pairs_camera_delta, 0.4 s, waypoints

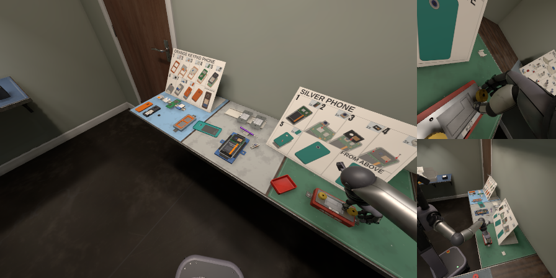R 495 247 512, 0 68 73, 92 29 -27, 32, tips 13 17 104, 17 62 105, 4 62 105, -11 62 103. Base. Camera 587, 0 -68 -73

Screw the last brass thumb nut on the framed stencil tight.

position x=+0 y=+0 z=-2 rotation rx=+0.0 ry=-38.2 rz=-41.0 grip=+1 thumb thumb_x=+0 thumb_y=+0 thumb_z=+0 index index_x=+0 index_y=-1 index_z=+0 middle middle_x=+0 middle_y=+0 middle_z=+0 ring ring_x=+0 ring_y=-1 ring_z=+0 | base forward=+0 left=+0 turn_left=+0.0
